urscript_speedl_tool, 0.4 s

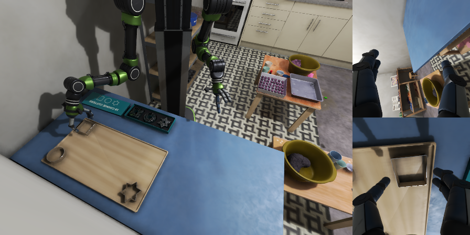R -524 753 576, 0 100 0, 38 0 92, 90, tips 0 -54 146, 12 53 147, -12 53 147. L 276 671 645, 17 32 -93, -6 95 31, 126, tips 0 75 145, 12 -74 147, -12 -74 147. Base. Camera 1612, 1 77 64, 100 -1 0

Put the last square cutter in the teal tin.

speedl(in_tool([0.003, -0.002, 0.055, 0.00, 0.00, -0.03]), a=5) # right
rq_move(72) # right
set_thumb([0.000, 0.000, 0.000]) # right
set_index([0.000, 0.000, 0.000]) # right
set_middle([0.000, 0.000, 0.000]) # right
speedl(in_tool([0.000, 0.000, 0.000, 0.00, 0.00, 0.00]), a=5) # left
rq_move(0) # left
set_thumb([0.000, 0.000, 0.000]) # left
set_index([0.000, 0.000, 0.000]) # left
set_middle([0.000, 0.000, 0.000]) # left
set_base([0.000, 0.000, 0.000])
